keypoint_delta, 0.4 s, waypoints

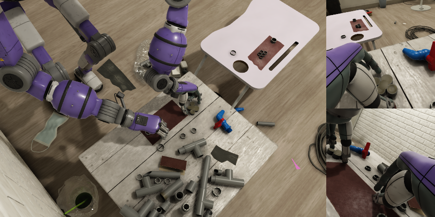R 57 980 458, 49 87 0, 85 -47 -23, 4, tips 15 37 124, 21 57 125, 4 57 126, -13 58 122. L 179 982 567, 31 89 -34, -74 1 -67, 38, tips 15 -11 124, 15 -83 125, 6 -44 74, -10 -40 67. Camera 1329, 6 87 49, 100 -7 0

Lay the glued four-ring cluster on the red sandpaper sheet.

R499503500491505503506497499t499491501m500500500r500500500 L500500500511501511489501491t500488500i500512500m500500499r500500500
